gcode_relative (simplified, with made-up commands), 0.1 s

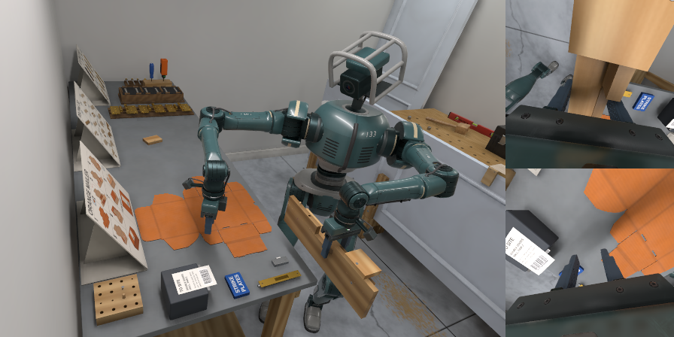R 470 -421 149, 0 -1 -100, -100 -8 0, 40. L 498 -27 180, 0 0 -100, 57 -82 0, 58. Base. Camera 1298 -248 889, -85 -7 -52, -16 98 14

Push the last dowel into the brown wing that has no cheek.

T2 G91 G1 X0.0 Y0.0 Z0.0 A0.0 B0.0 C0.0 S17.8
